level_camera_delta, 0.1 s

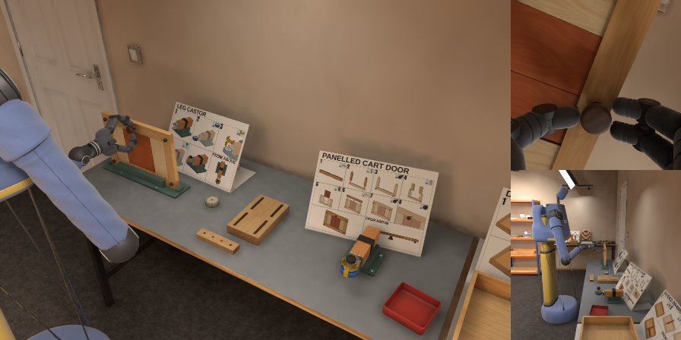R -527 839 1619, 54 0 84, -26 -95 17, 34, tips 0 -29 159, 15 27 160, -15 28 160. Base. Camera 1101, -1 54 84, 100 2 0

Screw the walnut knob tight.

R499500499475500462501t500499500i500500500m500500500 B500500500
